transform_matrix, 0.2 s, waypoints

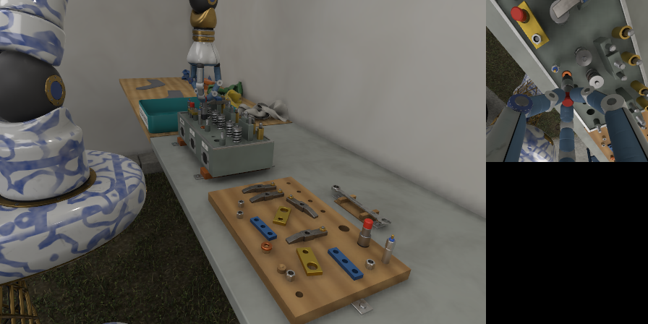R 442 254 166, -1 -1 -100, 48 -88 0, 9, tips 0 -11 146, 11 6 146, -12 7 146. Base. Camera 163 -577 354, 41 82 -41, 90 -43 4
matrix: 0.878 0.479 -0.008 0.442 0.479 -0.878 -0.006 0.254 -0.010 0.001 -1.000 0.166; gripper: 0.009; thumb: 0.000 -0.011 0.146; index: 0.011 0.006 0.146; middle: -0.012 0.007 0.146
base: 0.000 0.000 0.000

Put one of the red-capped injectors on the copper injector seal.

matrix: 0.878 0.479 -0.006 0.441 0.479 -0.878 0.000 0.253 -0.005 -0.003 -1.000 0.150; gripper: 0.000; thumb: 0.000 0.001 0.140; index: -0.005 -0.001 0.137; middle: 0.003 -0.002 0.137
